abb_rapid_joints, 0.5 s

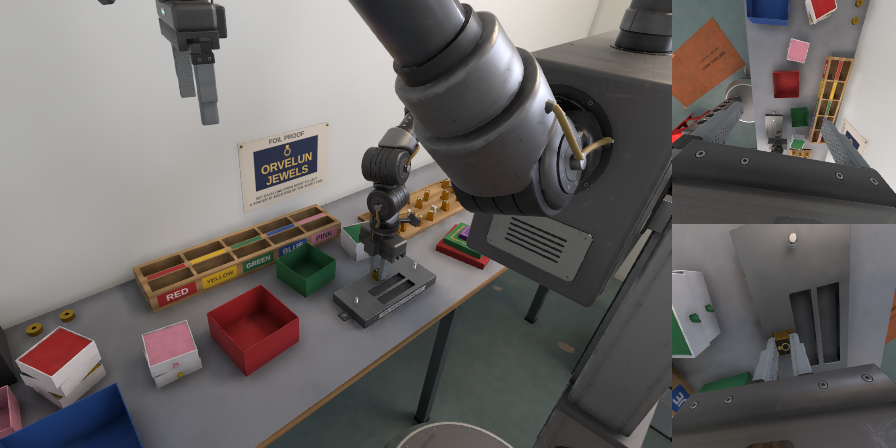R joints 80 -8 -122 92 -59 -11 -75, 393 18 43, 0 0 -100, -100 8 0, 17. L joints 158 40 -144 104 -79 45 -151, 447 402 526, 0 0 -100, 96 -27 0, 110. Torso joints 844. Base. Camera -70 665 703, 57 -60 -55, -70 -71 4
T_ROB_R: MoveAbsJ [80.3,-8.5,-122.4,91.8,-59.3,-10.8,-75.4], vmax, fine, tool0;
T_ROB_R: g_MoveTo 17.2;
T_ROB_L: MoveAbsJ [157.6,39.5,-143.8,104.2,-78.9,44.5,-150.7], vmax, fine, tool0;
T_ROB_L: g_MoveTo 110.0;
Set_torso [843.9];
Set_base [0.0,0.0,0.0];

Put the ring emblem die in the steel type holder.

T_ROB_R: MoveAbsJ [80.1,-8.5,-122.5,91.6,-59.2,-10.8,-75.5], vmax, fine, tool0;
T_ROB_R: g_MoveTo 32.2;
Set_base [-0.1,0.0,0.0];
